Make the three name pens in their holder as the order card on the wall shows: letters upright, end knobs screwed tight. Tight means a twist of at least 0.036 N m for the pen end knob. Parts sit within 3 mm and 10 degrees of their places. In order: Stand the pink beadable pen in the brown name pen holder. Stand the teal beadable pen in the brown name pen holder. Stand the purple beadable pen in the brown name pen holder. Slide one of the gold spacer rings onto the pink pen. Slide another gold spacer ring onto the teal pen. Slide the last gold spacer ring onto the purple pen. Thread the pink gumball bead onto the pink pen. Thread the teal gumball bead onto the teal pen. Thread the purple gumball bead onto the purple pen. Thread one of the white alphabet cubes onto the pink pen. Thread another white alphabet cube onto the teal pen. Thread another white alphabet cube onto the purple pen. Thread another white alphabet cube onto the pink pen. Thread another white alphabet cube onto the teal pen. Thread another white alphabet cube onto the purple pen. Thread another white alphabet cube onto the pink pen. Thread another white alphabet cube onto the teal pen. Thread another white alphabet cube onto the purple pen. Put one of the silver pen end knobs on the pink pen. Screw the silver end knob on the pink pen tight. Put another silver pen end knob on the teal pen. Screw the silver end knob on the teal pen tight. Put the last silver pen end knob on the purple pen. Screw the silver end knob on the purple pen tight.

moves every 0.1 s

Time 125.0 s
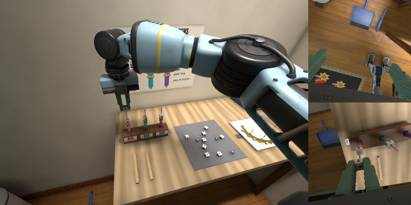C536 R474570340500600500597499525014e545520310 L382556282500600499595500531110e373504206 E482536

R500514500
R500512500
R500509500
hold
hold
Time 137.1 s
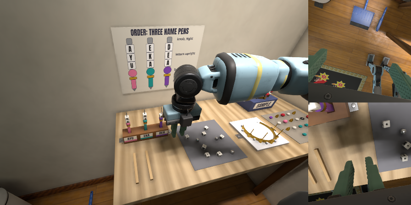C536 R525590324499600500597501523021e597526308 L382556282501600499595500531110e373503206 E482536

R552517488499501499500
R552517488499502499500
R550518488
R540519490500501500500
R528520493
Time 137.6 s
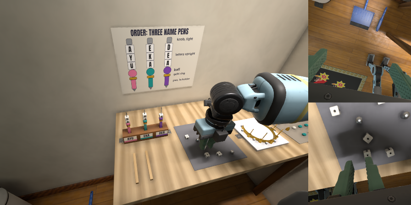C536 R550600318499600500598501520021e620534294 L382556282500600499595500531110e372504206 E482536

R515516496
R506511499
R502505500
hold
R500500500
hold
R500501500
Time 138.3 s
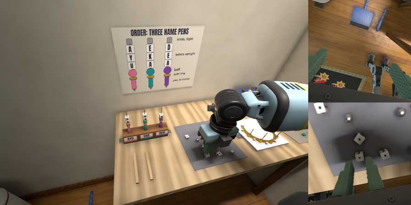C536 R553604318500600500598500520021e624537291 L382556282500600499595500531110e373504206 E482536

R500508500
R499514501
R499516501e497502504
R500514500e499501503
R500511500
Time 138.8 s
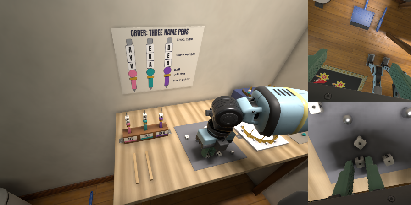C536 R553611318500600500598500520021e623538292 L382556282500600499595500531110e373504206 E482536

R500507500
R500503500
hold
hold
R500500500500500500479
hold
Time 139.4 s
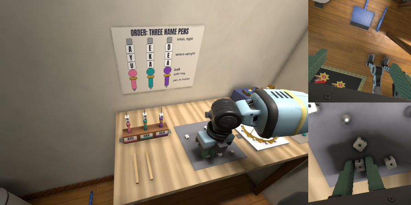C536 R553612318500600500598500520021e623538293 L382556282500600499595500531110e373503206 E482536

hold
hold
hold
hold
R500485500
R498470502
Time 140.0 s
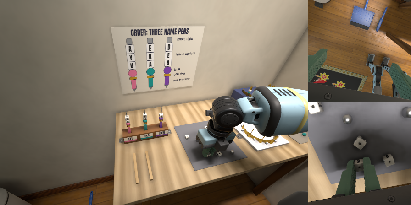C536 R552608318500600500598500520014e623538292 L382556282500600499595500531110e373503206 E482536

R487463509
R474463517e476479518
R466464523
R463466525
R463467524501499500500
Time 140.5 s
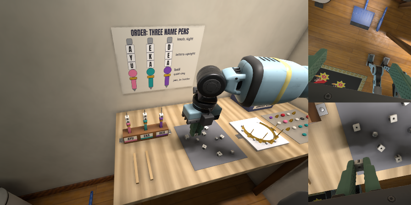C536 R537589329500600500598500520014e611528300 L382556282500600499595500531110e373503206 E482536

R463467524
R463468525
R463468525500500500500e459482513
R463468524e458482510
R464469524e457484508
